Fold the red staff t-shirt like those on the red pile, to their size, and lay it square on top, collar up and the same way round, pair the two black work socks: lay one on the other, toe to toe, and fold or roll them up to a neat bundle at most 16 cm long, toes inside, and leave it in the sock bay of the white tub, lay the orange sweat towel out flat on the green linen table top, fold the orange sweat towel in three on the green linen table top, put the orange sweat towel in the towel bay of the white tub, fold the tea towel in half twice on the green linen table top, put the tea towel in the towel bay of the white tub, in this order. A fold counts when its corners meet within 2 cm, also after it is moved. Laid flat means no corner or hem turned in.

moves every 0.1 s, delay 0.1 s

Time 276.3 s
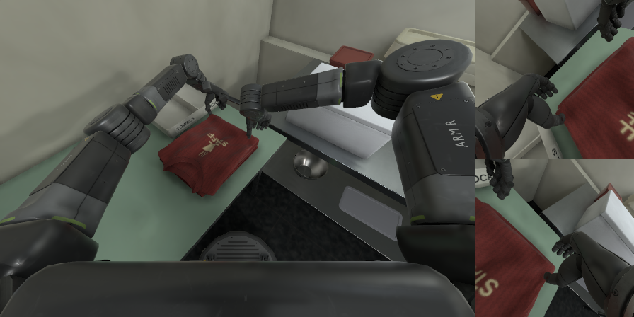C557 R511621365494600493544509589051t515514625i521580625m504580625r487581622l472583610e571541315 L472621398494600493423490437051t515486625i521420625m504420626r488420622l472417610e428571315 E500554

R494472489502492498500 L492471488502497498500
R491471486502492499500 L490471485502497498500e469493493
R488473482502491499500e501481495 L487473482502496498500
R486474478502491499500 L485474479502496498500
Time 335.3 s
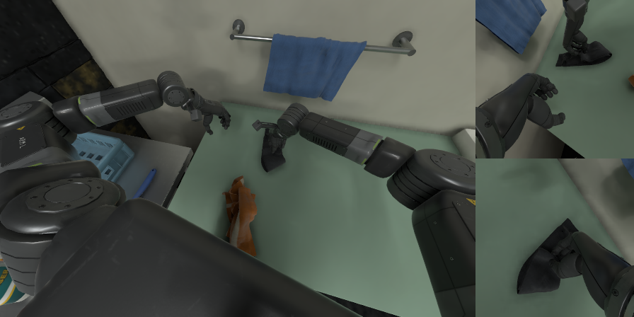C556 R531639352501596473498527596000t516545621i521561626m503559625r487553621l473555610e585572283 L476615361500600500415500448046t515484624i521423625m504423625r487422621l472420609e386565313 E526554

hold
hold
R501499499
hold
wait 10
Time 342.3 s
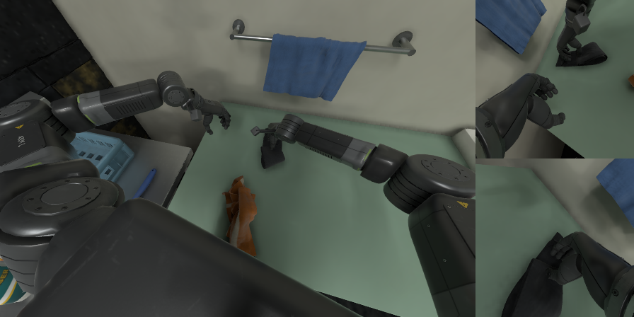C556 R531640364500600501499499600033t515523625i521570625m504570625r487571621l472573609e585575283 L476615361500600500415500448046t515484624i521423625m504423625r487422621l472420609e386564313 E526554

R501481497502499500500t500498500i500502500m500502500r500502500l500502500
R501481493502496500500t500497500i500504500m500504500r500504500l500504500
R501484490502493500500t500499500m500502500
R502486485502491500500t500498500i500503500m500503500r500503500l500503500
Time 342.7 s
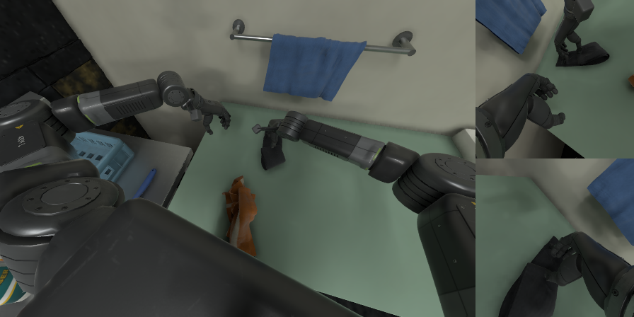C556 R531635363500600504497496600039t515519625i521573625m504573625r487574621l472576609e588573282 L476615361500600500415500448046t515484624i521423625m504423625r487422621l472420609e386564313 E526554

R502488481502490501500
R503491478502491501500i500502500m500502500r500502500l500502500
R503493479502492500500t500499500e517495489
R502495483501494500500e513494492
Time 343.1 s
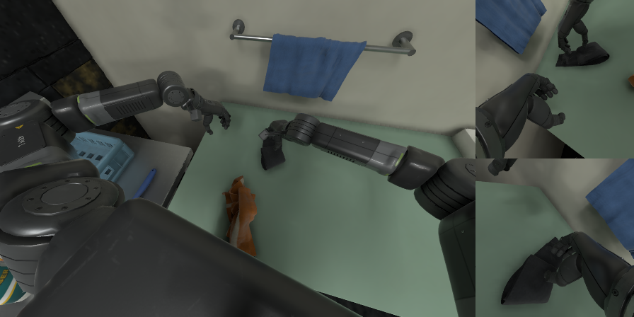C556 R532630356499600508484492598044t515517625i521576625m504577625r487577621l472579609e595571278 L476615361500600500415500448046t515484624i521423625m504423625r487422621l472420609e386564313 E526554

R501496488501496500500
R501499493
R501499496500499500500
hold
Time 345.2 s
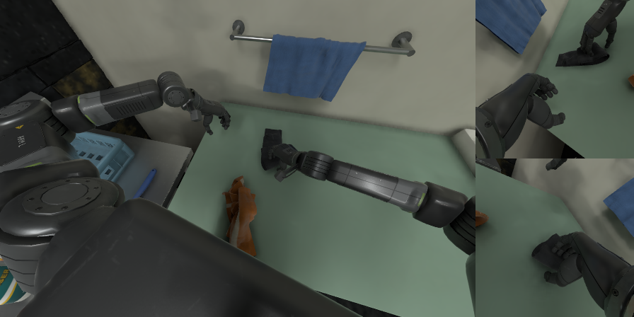C556 R533643340493598516460483590047t515516625i521578625m504578625r487578621l472580609e607579264 L475615361500600500415500448046t515484624i521423625m504423625r487422621l472420609e386564313 E526554

hold
Rt500499500
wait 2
R501504499i499501500m501501500
hold
R501504499501500501500t500502500i500499500m500499500r500495500l500495500
R500504500504500502500t501508499i500495500m500498500r500494500l500494500
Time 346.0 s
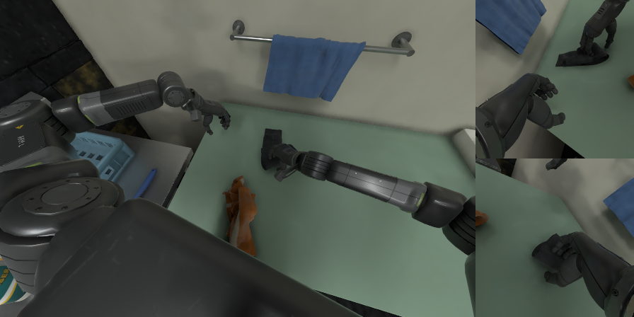C556 R533643340493598516460482590047t515516624i521578625m504578625r487578621l472580609e607579264 L475615362500600500415500448046t515484624i521423625m504423625r487422621l472420609e386564313 E526554

R500504501504500502500t501516498i500492499m500496500
R500504501503500502500t502526495i500487498m500494499
R500502502t502521495i500488498m500493499r500496500l500497500
R500501501i500490498m500493499r500494500l500495500
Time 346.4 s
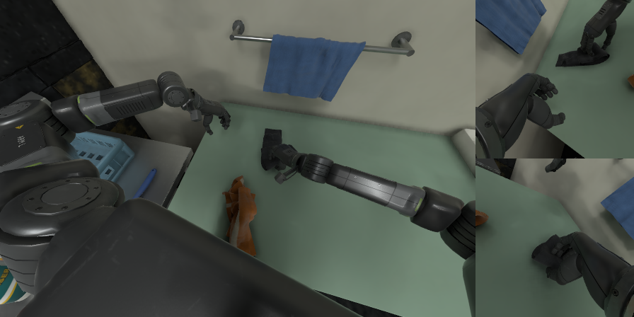C556 R532644341491597520460478589027t516531622i521571625m504574624r487573621l472575609e607582262 L475615362500600500415500448046t515484624i521423625m504423625r487422621l472420609e386564313 E526554

R500500501t500504500i500493499m500494500r500493500l500493500
R500501501t499498502i500496500
R500500501t500502500i500494499m500496500r500496500l501496500
R500501501t500502499i500495499r500496500l501496500
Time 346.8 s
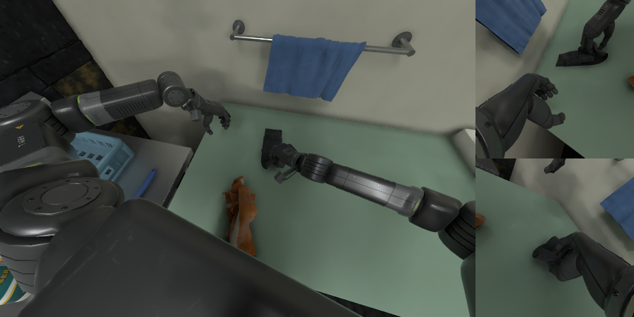C556 R532643341490597521460477589011t516539621i521564624m504567624r487566621l472568609e607582262 L475615361500600500415500448046t515484624i521423625m504423625r487422621l472420609e386564313 E526554

R500501501t500504499i500495499m500496500r500496500l500496500
R499501501m500497500
R499500502t501511496i499492498m500495499r500498500
Rt501513495i499491498m500495499r500498500l500499500
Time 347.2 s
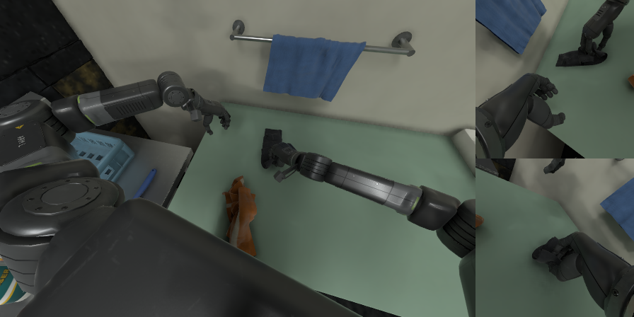C556 R532643342490597521460477589009t516539621i521561624m504564624r487562622l472563609e606582263 L475615361500600500415500448046t515484624i521423625m504423625r487422621l472420609e386564313 E526554

R500500502t502516493i500489497m500494499r500498500l500498500
R500500502t502517493i500488496m500494499r500498500
R499500502t502518492i500488496m500494498r500497500l500498500
R499500501t502519492i499488496m500494498l500498500
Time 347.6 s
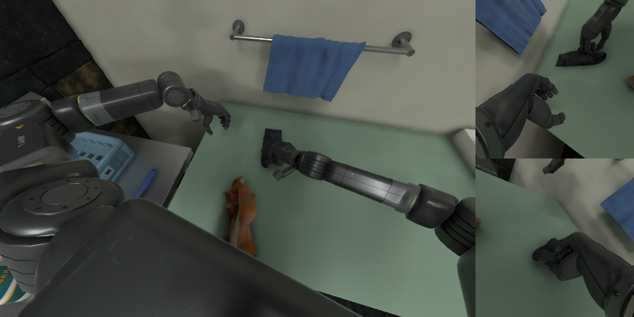C556 R531643343490597521460477589005t516541621i521560624m504561624r487560621l472561609e606582264 L475615361500600500415500448046t515484624i521423625m504423625r487422621l472420609e386564313 E526554

R499500502i499487496m500493498r500498500
Rt502519491l500498500
R500500502t502520491i499486495m501493498r500498500
Rm501493498l501498500
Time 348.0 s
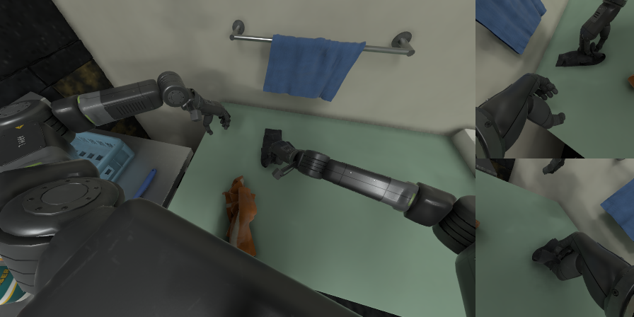C556 R531643344490597521460477589004t516541621i521559625m504560624r487557621l472559609e605582265 L475615361500600500415500448046t515484624i521423625m504423625r487422621l472420609e386564313 E526554

Ri500486495
Rt503521491r500499500
Rm500492497l500499500
Rt502522490i499485494r500498500
Rl500499500
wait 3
R501499498
R501496496
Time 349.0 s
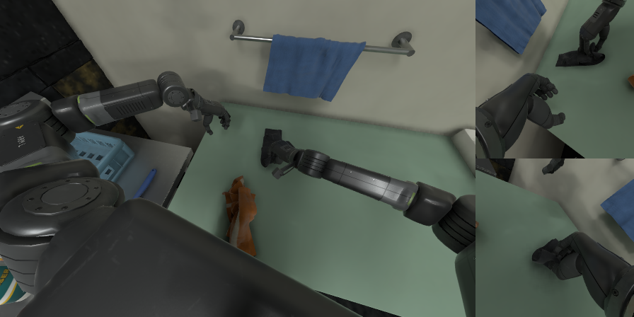C556 R531643344490597521460477589004t516541622i521559625m504560625r487555622l473556609e605581265 L475615361500600500415500448046t515484624i521423625m504423625r487422621l472420609e386564313 E526554

R502492492
R503490488499500499500
R504490484497500499500m501491497
R503492483496499498500
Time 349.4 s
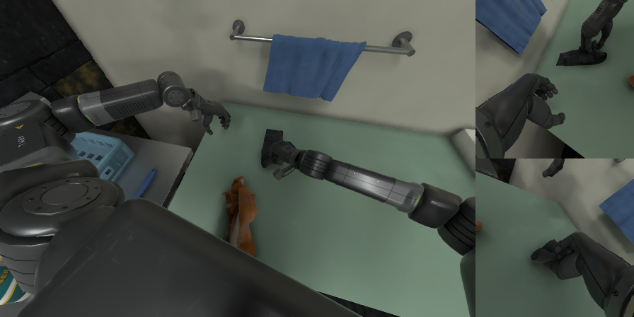C556 R531641342491597520460478589004t516541622i521559625m504560625r487555622l473556609e607580263 L475615361500600500415500448046t515484624i521423625m504423625r487422621l472420609e386564313 E526554

R504494481495499498500t502522490i499484494e507486499
R503495481496499498500e506487499
R502496484496499499500t502523490r501499500l500499500e505491498
R502498489m500491496e503496498
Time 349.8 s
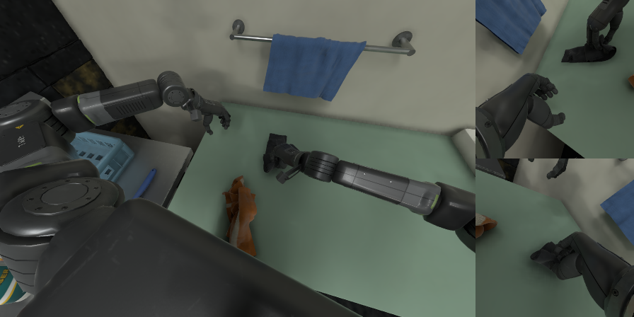C556 R532638335493599515459484590004t516541622i521559625m504560626r487555622l473556609e610576262 L475615361500600500415500448046t515484624i521423625m504423625r487422621l472420609e386564313 E526554

R502499494499500499500r500498500
Rt502524489i499483494m500490496l500499500
hold
hold
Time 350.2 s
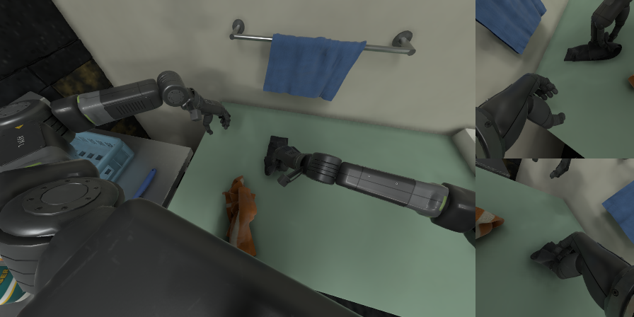C556 R533638332494599513458486590004t516541623i520559625m504560626r487554622l473555609e610575262 L475615361500600500415500448046t515484624i521423625m504423625r487422621l472420609e386564313 E526554

Ri500482493m501490496r500498499l500499500
R500498500t503525488
R500497501499501500500
R501495504498503500500
R502493507498505499500
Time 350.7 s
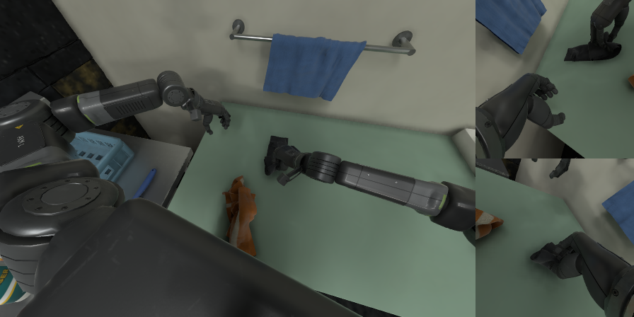C556 R533637333494599512459487590003t516541623i520559626m504559626r487552622l472554609e610574262 L475615361500600500415500448046t515484624i521423625m504423625r487422621l472420609e386564313 E526554

R502490510497507499500
R502489511497508499500
R502488512496508499500
R503489513496508498500
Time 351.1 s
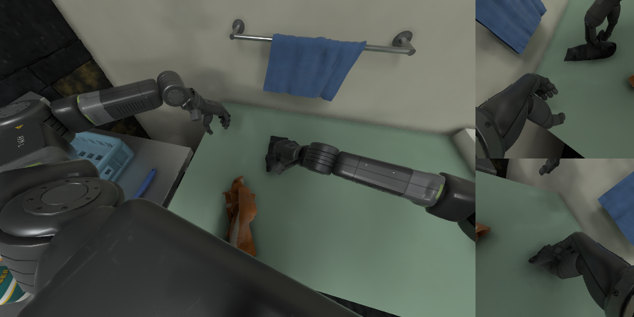C556 R533634336497600509467491594003t516541623i520559626m504559626r487552622l472554609e608572265 L475615361500600500415500448046t515484624i521423625m504423625r487422621l472420609e386564313 E526554

R502489513496508498500
R503490513496509499500
R503489513497509499500
R503488513497510499500
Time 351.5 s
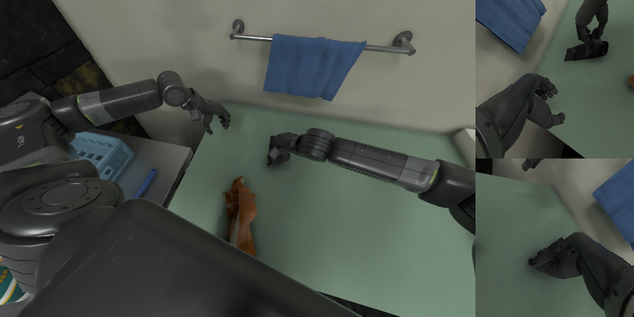C556 R535630342499600503478497597003t515540623i520558626m504559626r487552622l472554609e605569270 L475615361500600500415500448046t515484624i521423625m504423625r487422621l472420609e386564313 E526554

R503489513496510499500
R503489514496510500500e487491513
R503490514496510500500e488489512
R503491514496511500500e487492512
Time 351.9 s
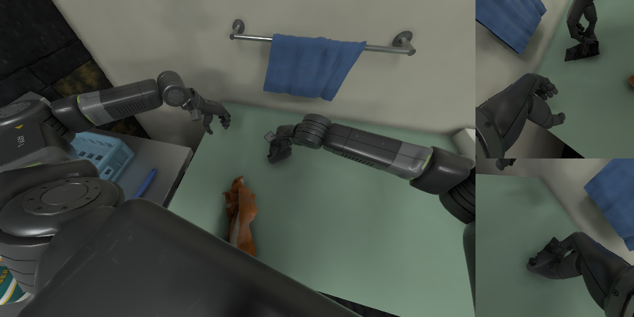C556 R536627347500600498491502600003t515540623i520558626m504559626r487552622l472554609e601567274 L475615361500600500415500448046t515484624i521423625m504423625r487422621l472420609e386564313 E526554

R504494514496511499500
R504496514496511500500
R504499514496510500500
R504503514496510500500
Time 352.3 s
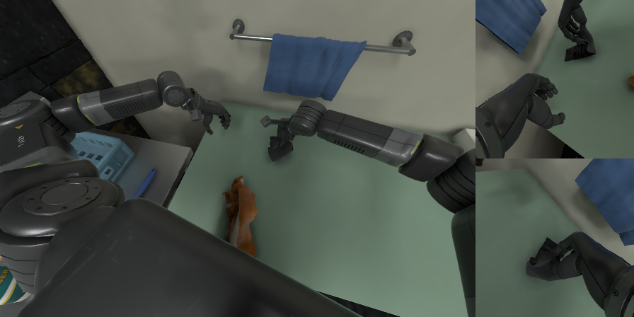C556 R537625353499600492505508600003t515540623i520558626m504559626r487552622l472554609e596564278 L475615361500600500415500448046t515484624i521423625m504423625r487422621l472420609e386564313 E526554

R503506514496511500500
R504508514496511501500m500489496
R504508514496511501500
R504508514496511500500
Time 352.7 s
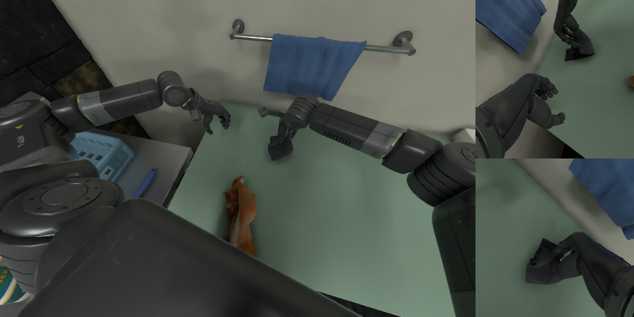C556 R538628358497599487519514597003t514540623i520558626m504559626r487552622l472554609e590565282 L476615361500600500415500448046t515484624i521423625m504423625r487422621l472420609e386564313 E526554

R504509513497511500500l500499500
R504509512498510501500
R504509511499509501500i500483493
R504509511499508500500
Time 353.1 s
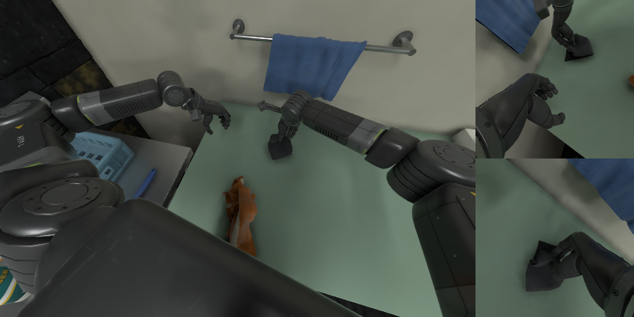C556 R539631364494598483532518593003t514540623i520558625m503559626r487552621l472553609e583568285 L476615361500600500415500448046t515484624i521423625m504423625r487422621l472420609e386564313 E526554

R504509511499508500500
R503510510499508501500
R502508508499506501500
R502505505499504500500
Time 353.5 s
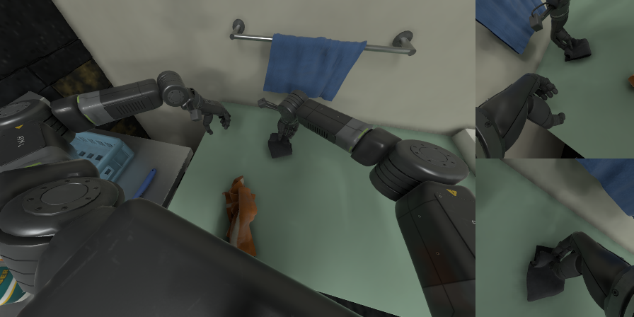C556 R540636368491598482542520589003t514540623i521558625m503559626r487552621l472553609e577570287 L476615361500600500415500448046t515484624i521423625m504423625r487422621l472420609e386564313 E526554

R502501502500502500500
R501500500t505526488
hold
hold
hold
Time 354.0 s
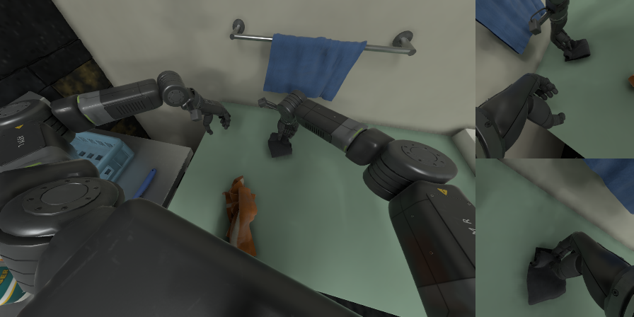C556 R541637369491598482544521587003t514540623i521557625m503559626r487552621l472553609e574571288 L476615361500600500415500448046t515484624i521423625m504423625r487422621l472420609e386564313 E526554

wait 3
R501499499
R501500500501500499500t504520492i500487495m501491496r501500500l500502500
R501500502502499499500t502505498i500495498m501496498r500505500l500505500
R501501503503498499500t501495501i500501500m501500499r500508500l500509500
R501501504503498499500t501495501r500506500l500506500
R501501504503498499500t501492501i500505500m500503499r500506500l500507500
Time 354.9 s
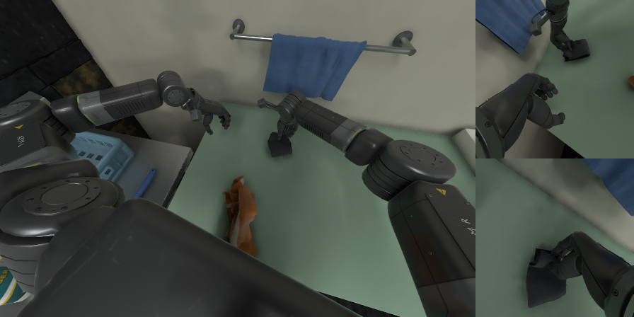C556 R541637371492598483543518588006t514538624i521558625m504559626r487556621l472558609e574571288 L476615361500600500415500448046t515484624i521423625m504423625r487422621l472420609e386564313 E526554

R501501505504498498500t501495500i500503499m500502499r500502500l500503500
R501501507506497497500t501492500i500505500m500505500r500505500l500505500
R501502508507496497500t500497500i500502500m500502500r500503500l500502500
R501501511508495497500t500496500i500505500m500505500r500506500l500505500e498507498
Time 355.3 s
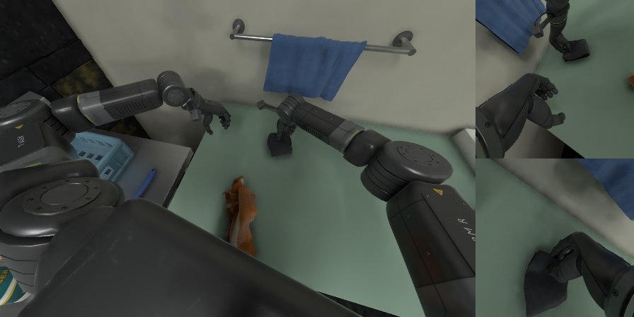C556 R541638373494599487541514590016t515531624i521562625m504561625r487561621l472564609e573572288 L476615361500600500415500448046t515484624i521423625m504423625r487422621l472420609e386564313 E526554

R502501512509495497500t500499500i500503500m500503500r500503500
R502500513509496497500t500496500i500505500m500505500r500505500l500506500
R502499512509496497500t500497500i500502500m500503500r500502500l500503500
R501494507506497498500t500495500i500505500m500505500r500505500l500505500
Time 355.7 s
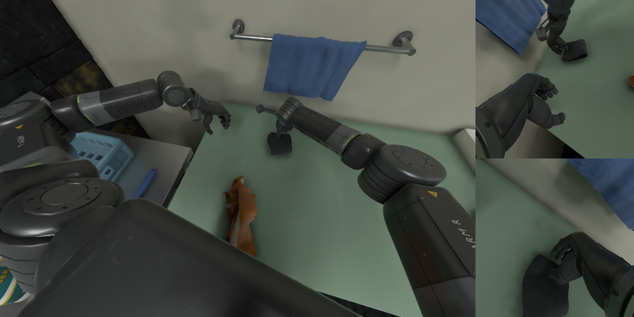C556 R542639379500600499535501594026t515526624i521567625m504567625r487568621l472570609e573574288 L476615361500600500415500448046t515484624i521423625m504423625r487422621l472420609e386564313 E526554

R501489502504498499500t500498500i500502500m500502500r500502500l500502500
R501484498t500496500i500505500m500505500r500505500l500505500
R500482496501498500500t500498500i500503500m500502500r500503500l500502500
R500483494501496500500t500496500i500504500m500504500r500504500l500504500
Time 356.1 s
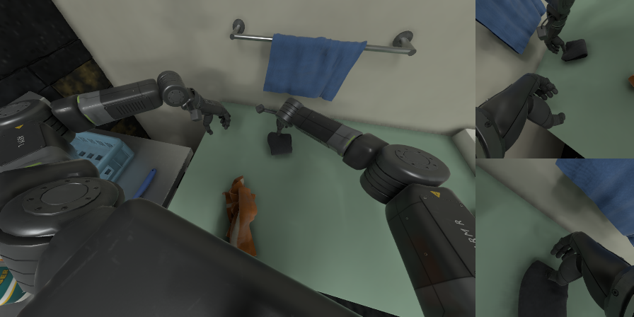C556 R542637381502600505532495595034t515522624i521571625m504571625r487571621l472574609e574573287 L476615361500600500415500448046t515484624i521423625m504423625r487422621l472420609e386564313 E526554

R500486491501494499500t500498500m500502500
R500488486502493499500t500497500i500502500m500503500r500503500l500503500
R499489483502492500500i500502500m500502500
R499490479502492500500t500498500i500502500m500502500r500502500l500502500
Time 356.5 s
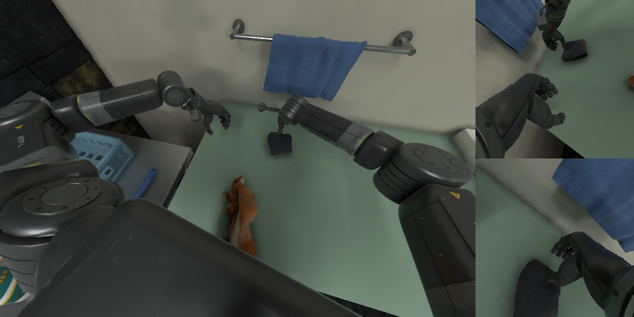C556 R542630378502600507525493596042t515519624i521575625m504575625r487576622l472578610e580571286 L476615361500600500415500448046t515484624i521423625m504423625r487422621l472420609e386564313 E526554

R499492476501492500500t500498500i500502500m500502500r500502500l500502500e523494489
R499493474501493500500t500498500i500502500e522494489
R499495475501493500500e520496489
R499497480501495500500m500501500e514499492
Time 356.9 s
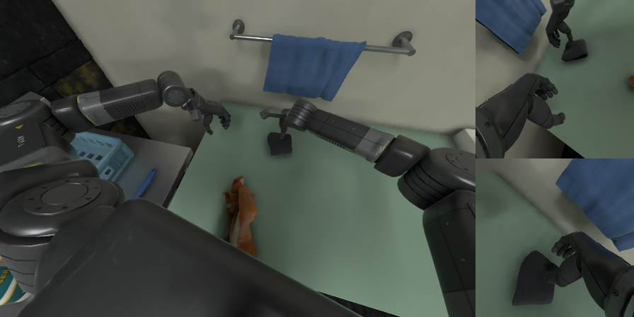C556 R541628370501600509515491598047t515516624i521578625m504578625r487579621l472580610e589569282 L476615361500600500415500448046t515484624i521423625m504423625r487422621l472420609e386564313 E526554

R500498487501497500500
R500499493
hold
hold
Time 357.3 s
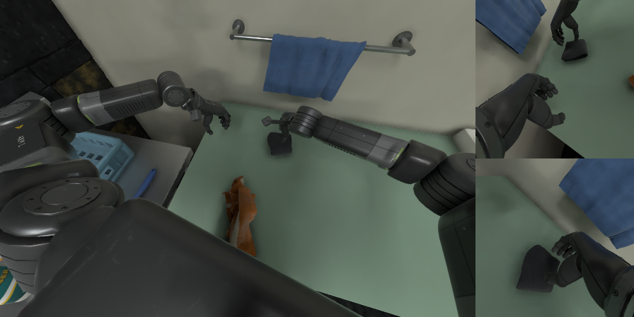C556 R541627365501599511511489599048t515516624i521578625m504579625r487579621l472581610e594569279 L475615361500600500415500448046t515484624i521423625m504423625r487422621l472420609e386564313 E526554

hold
R501501496501498500500t500499500r500501500l500501500
R501504492502496500500t500498500i500502500m500501500r500502500l500502500
R501509486505494500500
R500513481507492500500t501498500i500502500m500502500r500502500l501502500
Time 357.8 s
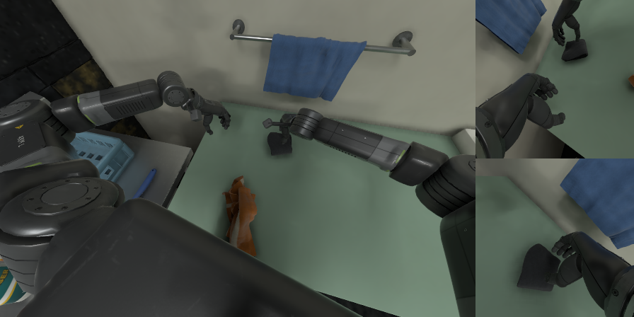C556 R541627364501599511509488599049t515515624i521578625m504579625r487579621l472581610e595569278 L476615361500600500415500448046t515484624i521423625m504423625r487422621l472420609e386564313 E526554

R501515478507491500500
R501514479507491500500i500501500
R501511483506493500500t500499500
R500510487504495500500
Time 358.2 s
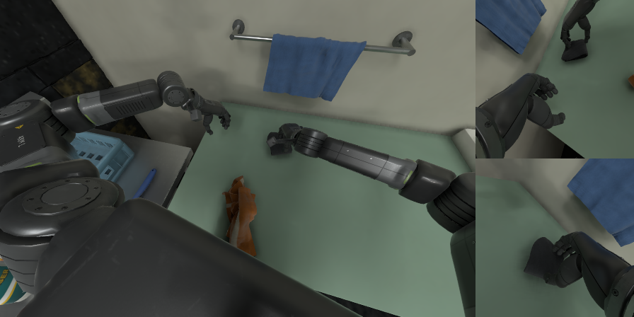C556 R541633357499598521497479598053t515513624i521581625m504581625r487581621l473584610e601575271 L475615361500600500415500448046t515484624i521423625m504423625r487422621l472420609e386564313 E526554

R500511493
R501516497e498508498
R501517499e497508499
R500516499e496508500
